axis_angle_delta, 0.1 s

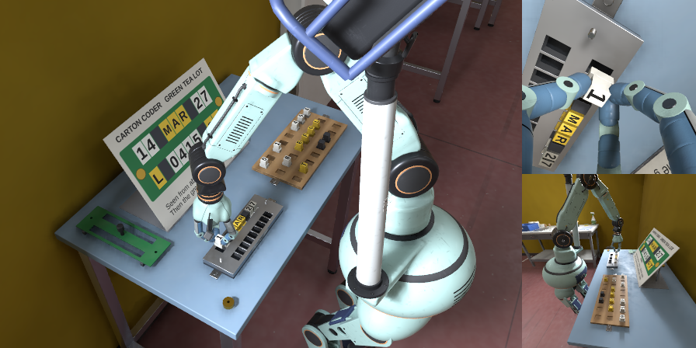R 272 326 67, -1 0 -100, 98 21 -1, 11, tips 0 -25 146, 6 4 145, -6 4 145. Base. Camera -329 809 1049, 48 -52 -71, -74 -68 0

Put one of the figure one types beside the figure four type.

position: 0.0 0.0 -0.8; rotation: 0.99 0.01 0.16 0.2; gripper: 0.0; thumb: 0.0 1.0 -0.4; index: -0.8 -0.7 -0.6; middle: 0.8 -0.7 -0.6
